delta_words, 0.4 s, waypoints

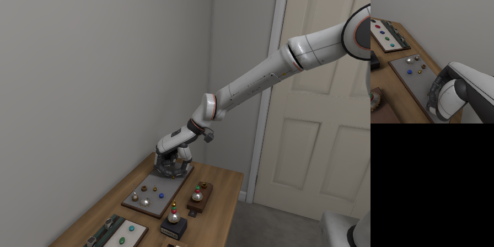R -43 477 641, 0 100 -1, -100 0 5, 0, tips 24 56 154, 27 74 156, 9 62 97, -14 58 86, -31 58 78. Camera 497, 0 39 92, 100 -1 0

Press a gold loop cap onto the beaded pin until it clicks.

R right 4 up 13 near 5 cw 1t501507497i501494497m500501496r500501497l500501497
